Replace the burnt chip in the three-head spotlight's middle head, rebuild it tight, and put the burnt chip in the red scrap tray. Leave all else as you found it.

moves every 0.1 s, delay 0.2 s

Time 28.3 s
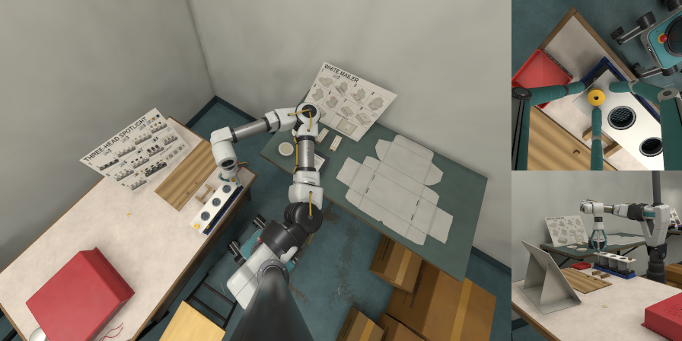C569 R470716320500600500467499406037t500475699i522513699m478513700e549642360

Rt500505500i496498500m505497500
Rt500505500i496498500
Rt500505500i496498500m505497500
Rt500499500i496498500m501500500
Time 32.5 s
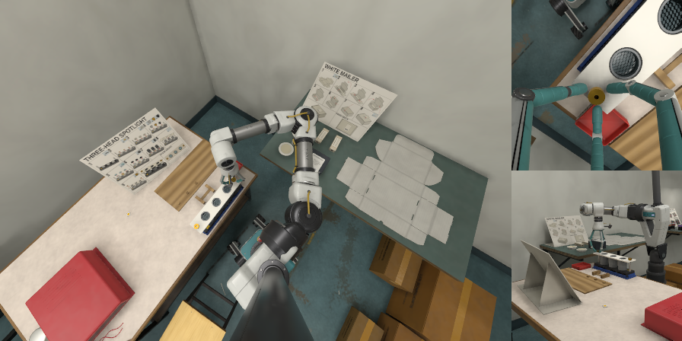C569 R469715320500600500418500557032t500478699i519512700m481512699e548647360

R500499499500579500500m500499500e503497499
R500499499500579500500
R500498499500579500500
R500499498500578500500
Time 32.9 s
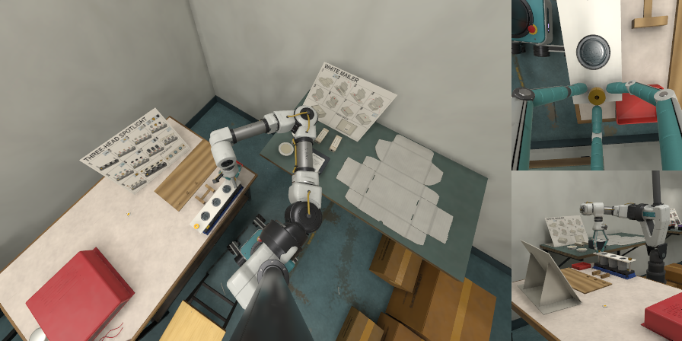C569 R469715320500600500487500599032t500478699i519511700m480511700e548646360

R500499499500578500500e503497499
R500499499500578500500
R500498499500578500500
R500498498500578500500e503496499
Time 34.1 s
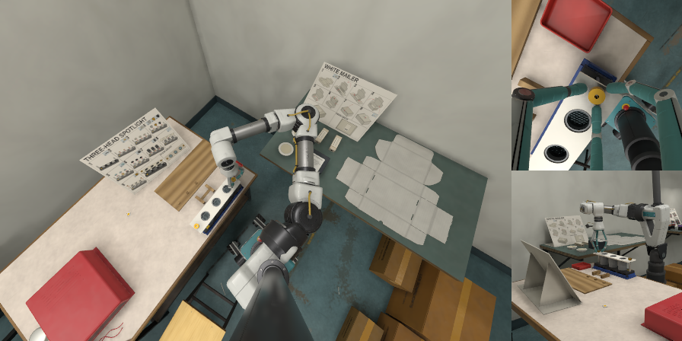C569 R469715320499600500569500428032t500478699i519511700m480511700e549644360

R500499498500579499500e503496500
R500498498500579500500
R500498498500578500500t500502500i498498500m503498500
R500499498500578500500t500504500i496497500m505497500
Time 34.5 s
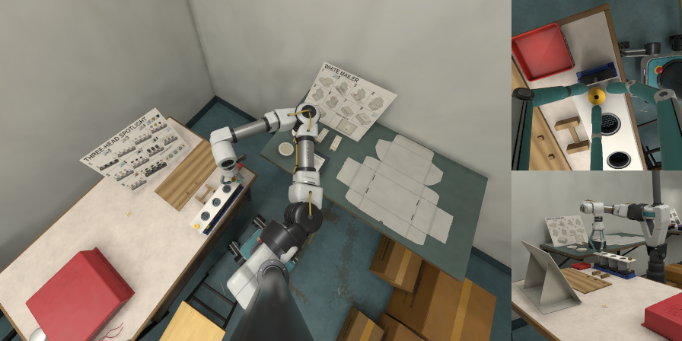C569 R470715320500600500492500400032t500478699i519511700m480511700e549642360

R500499499500574500500t500504500i496497500e502497499
R500499499500555500500t500504500i495498500m505497500
R500499499500533500500t500504500i495498500m501500500
Rt500501500i499500500
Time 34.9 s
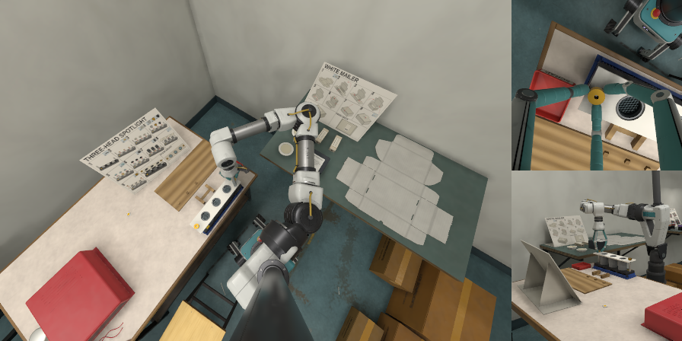C569 R470715320500600500424500435023t500482699i516508700m485509700e549641360

Rt500505498i492496497m508494496
Rt500511496i484492494m517489493
hold
R500499498500496500500i484492494
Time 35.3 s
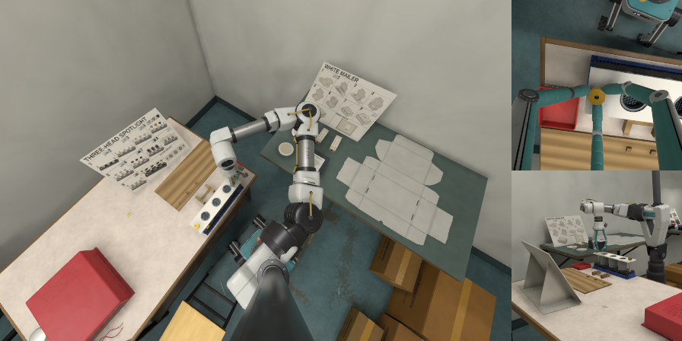C569 R470715320500600500417500445020t500483699i515508700m486509699e549641360

R500498498500476500500
R500498498500454500500t500511497i484491494m517490494
R500498499500435500500e504503500
R500498499500426500500t500511496i484491493m518491493
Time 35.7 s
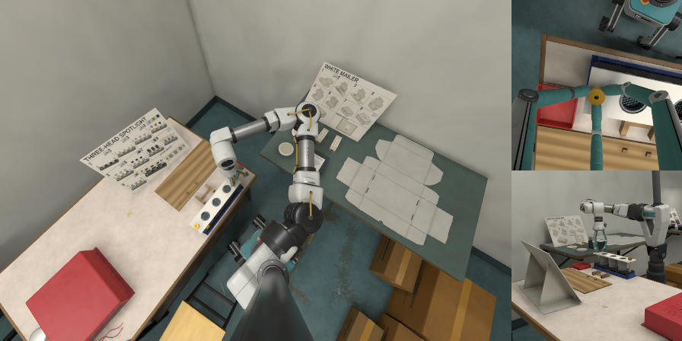C569 R470715320500600500428500431020t500484699i514508699m485508699e549641360

R500498499500423500500t500512496i484490493
R499498498501422500500t500513495i482490492m520490492
R499498498501422500500t500514495i480489491m522489491e503504501
R499498498501421500500m522488491
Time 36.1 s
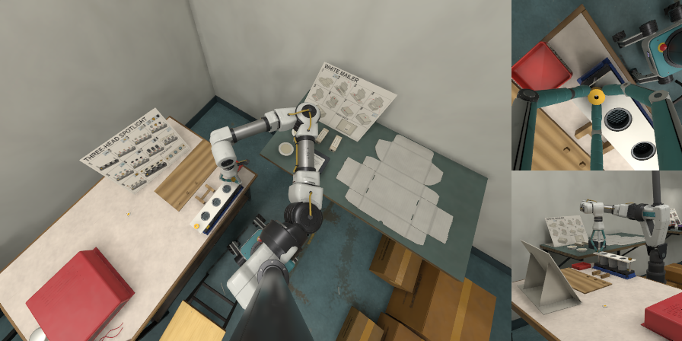C569 R470715320500600499499499400019t500484699i514507699m486508699e549642360

R500498498500421500500
R500498498500421500500i479489491m521488491e503504500
R500498499500421500500
R500498498500421500500
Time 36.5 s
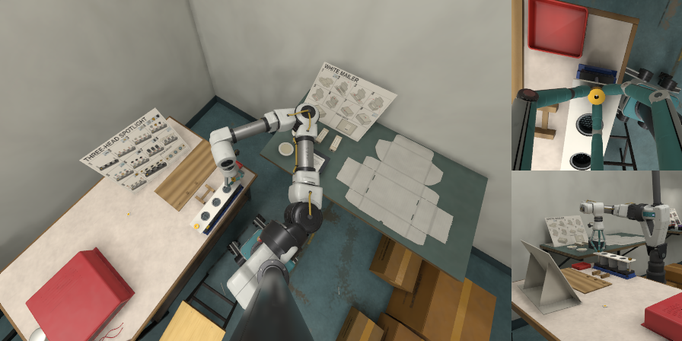C569 R470715320500600500574500433019t500484698i514507699m487508699e548644360

R500498498500421500500e503503500
R500498498500422500500
R500498498500422501500
R500498498500422501500
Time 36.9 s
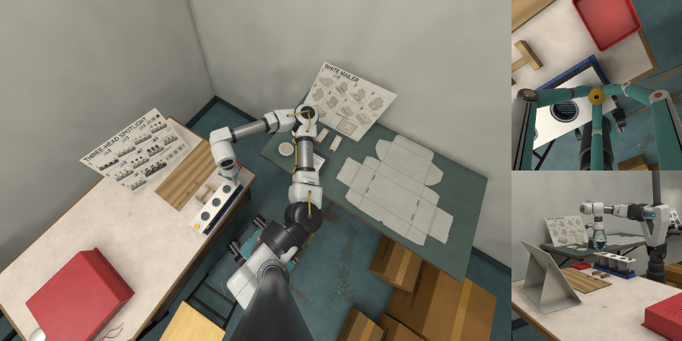C569 R470715320500600500599500510019t500484698i514507699m487508699e548644360

R500498498500421501500e503503499
R500498498501421500500
R500498498501421500500
R500498498500421500500
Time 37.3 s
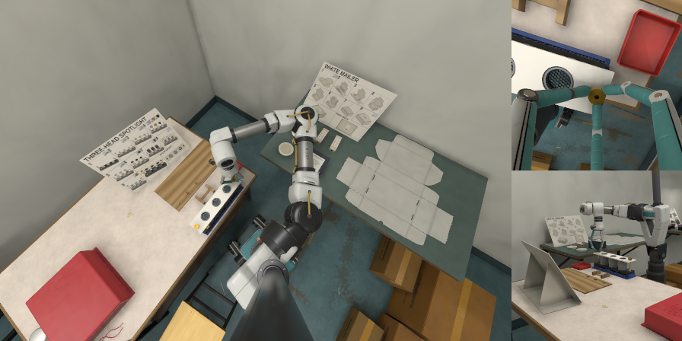C569 R470715320500600500559500581019t500484698i514508699m487509699e548645360

R500498498500421500500e505504500
R500498498500422500500
R500498498500422500500
R500498498500422500500e504503500
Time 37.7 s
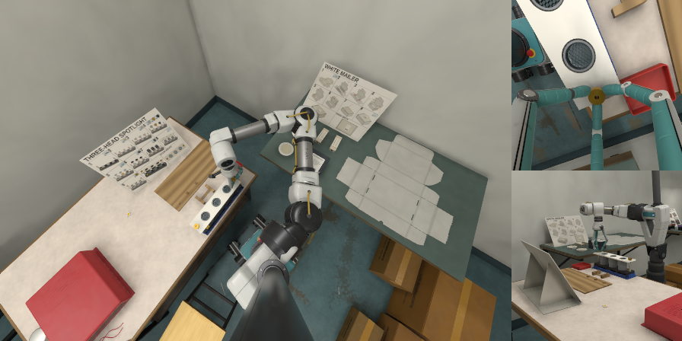C569 R469715320500600500479500598019t500484698i514508699m486509699e548647360

R500498499500421500500
R500498498500421500500t500510497i484491494m516491494
R500498498500421500500t500504499i495497498m505497498e504504500
R500498498500425500500t500499500i501500500m500501500
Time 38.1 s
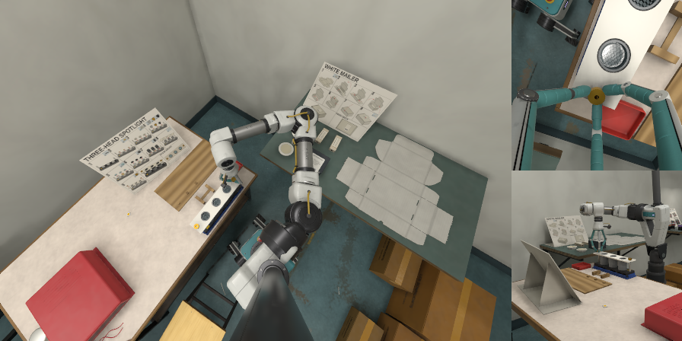C569 R470715320500600500413500550019t500484698i514508699m486508699e548647360

R500498499501445500500t500499500i501501500m499501500
R500498499501471500500t500498500i502501500m499501500
R500499499501509500500t500498500i502501500m499501500
R500499499500541500500t500497500i502501500m498501500e503497499
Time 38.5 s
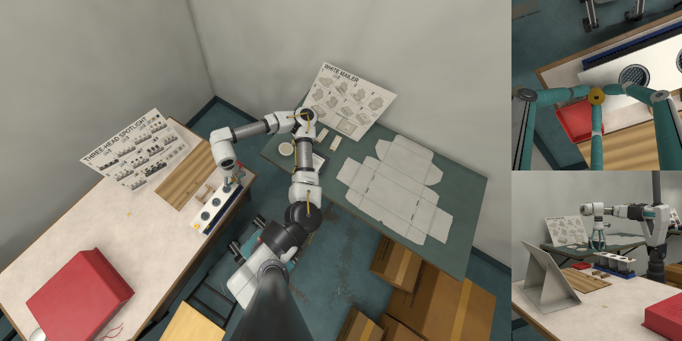C569 R469715320500600500401500487024t500482699i515509699m484510700e548648361

R500499499500564500500t500498500i503501500m497502500
R499499499500574500500i502501500
R499499499500577500500t500499501i502501500
R500499498500578500500e505497500
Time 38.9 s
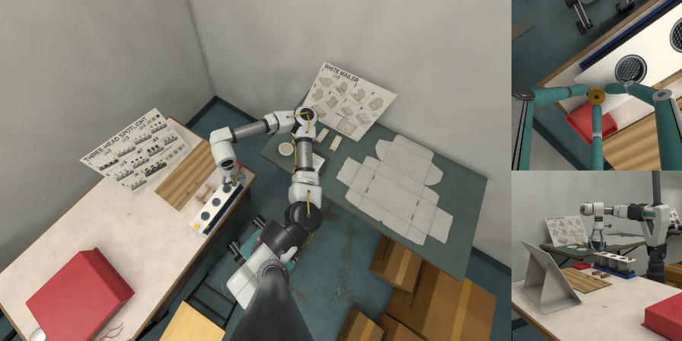C569 R469715320500600500407500538030t500479699i518510699m481511700e548647361

R500499498500578500500
R500499498500578500500t500499500
R500499498500578500500
R500499499500579500500e506497500
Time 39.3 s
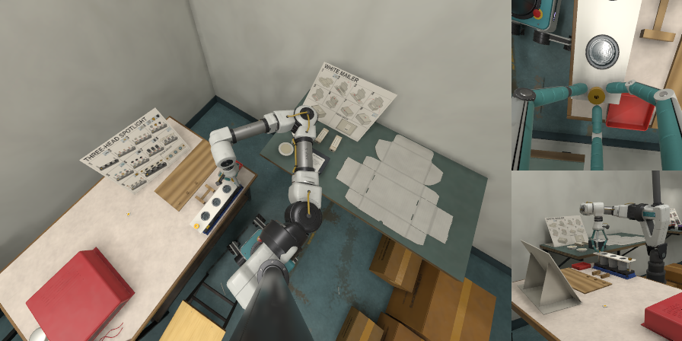C569 R469715320500600500465500594032t500478700i519511700m481512700e548647361

R500499499500579500500
R500499499500579500500
R500499499500578500500
R500499499500578500500e504497499
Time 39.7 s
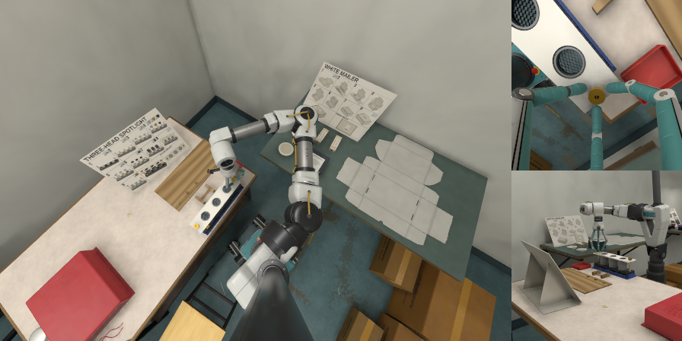C569 R469715320500600500547500588032t500477699i519511700m481512700e548646360

R500499498500578500500
R500498498501579500500
R500499498501579500500e505496500
R500499499501578500500
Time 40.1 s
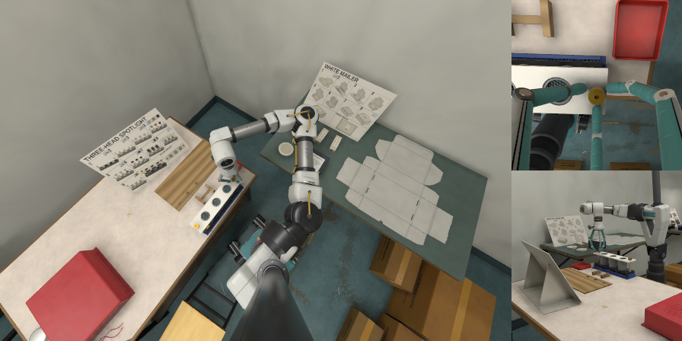C569 R469715320500600500597500525032t500477699i519511700m481512700e548645360

R500499499500578500500
R500498499500578500500
R499499499500579500500e504498500
R499499498500579500500
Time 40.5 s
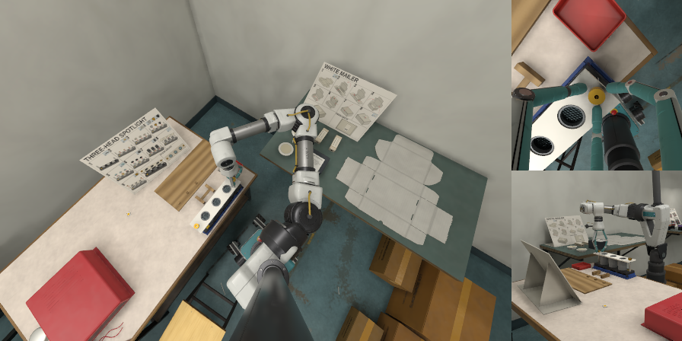C569 R469715320500600500583500444032t500477699i519511700m481512700e548644360

R499499498500578500500
R500499498500578500500e504495499
R500499499500578500500
R500498499500579500500t500503500i497499500m503498500
